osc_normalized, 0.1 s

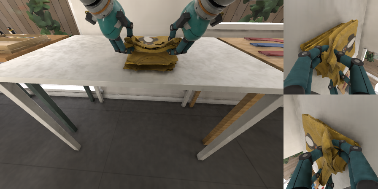R 580 -84 74, 64 25 -72, -67 -28 -69, 3, tips 0 -10 144, 12 9 146, -12 9 145. L 577 70 78, 65 -27 -71, 65 -29 70, 4, tips 0 10 143, 12 -11 145, -12 -10 145. Base. Head 3 42. Camera 186 5 186, 74 4 -67, 5 -100 0

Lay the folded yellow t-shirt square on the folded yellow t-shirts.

[-0.013, 0.001, -0.010, 0.000, 0.000, 0.000, 1.00, 0.000, 0.000, 0.000, 0.000, 0.000, 0.000, 0.000, 0.000, 0.000, -0.002, 0.001, -0.008, 0.000, 0.000, 0.000, 1.00, 0.000, 0.000, 0.000, 0.000, 0.000, 0.000, 0.000, 0.000, 0.000, 0.000, 0.000, 0.000, 0.000, 0.000]
